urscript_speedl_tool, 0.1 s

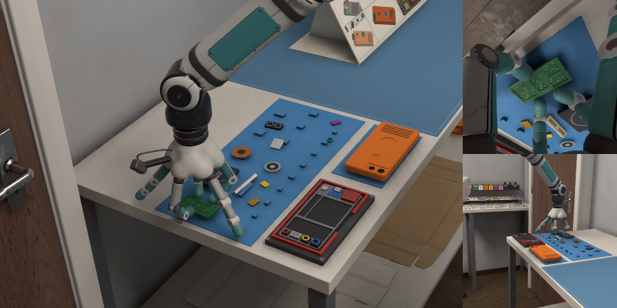R -113 865 1098, 0 100 -1, 55 1 83, 36, tips 0 -26 133, 107 -35 134, 15 21 132, -15 21 132, -110 -36 131. Base. Camera 874, -4 57 82, 100 6 0

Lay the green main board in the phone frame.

speedl(in_tool([-0.002, -0.005, -0.015, 0.00, 0.00, 0.00]), a=5)
rq_move(222)
set_thumb([0.000, 0.000, 0.000])
set_index([0.000, 0.000, 0.000])
set_middle([0.000, 0.000, 0.000])
set_ring([0.000, 0.000, 0.000])
set_little([0.033, 0.014, 0.020])
set_base([0.000, 0.000, 0.00])
